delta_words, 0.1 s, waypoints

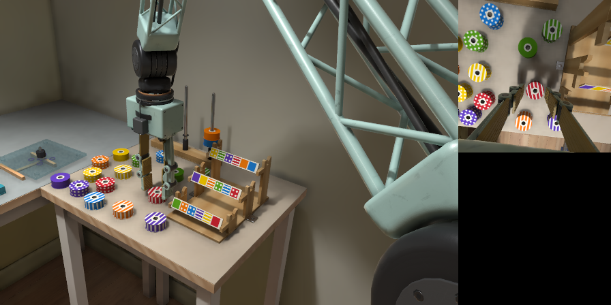R -157 552 890, 0 100 -1, 83 0 -55, 60. Base. Camera 596, 3 44 90, 100 -7 0

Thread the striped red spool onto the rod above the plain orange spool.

R down 14 tipaway 0 B500500500
